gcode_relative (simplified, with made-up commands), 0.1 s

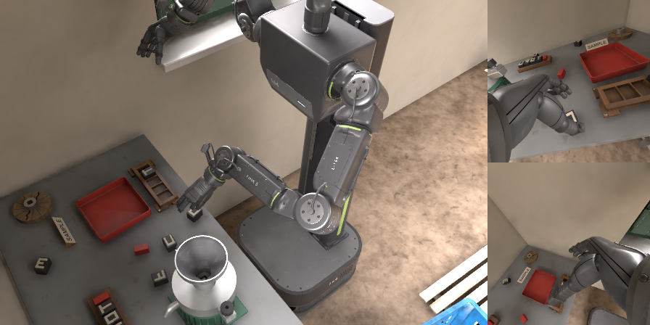R 429 -208 458, 62 23 -75, 3 -96 -26, 81, tips 13 -10 103, 18 89 104, 3 90 105, -11 90 102, -24 88 86. L 463 -27 71, 9 -39 -92, -97 -23 0, 57, tips 13 -4 104, 20 -74 105, 6 -74 105, -8 -34 55, -18 -32 50. Base. Camera 834 752 1170, -40 -54 -74, -80 59 0

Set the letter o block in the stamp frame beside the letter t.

T2 G91 G1 X-0.3 Y2.9 Z-0.1 A0.0 B0.0 C0.0 S57.7
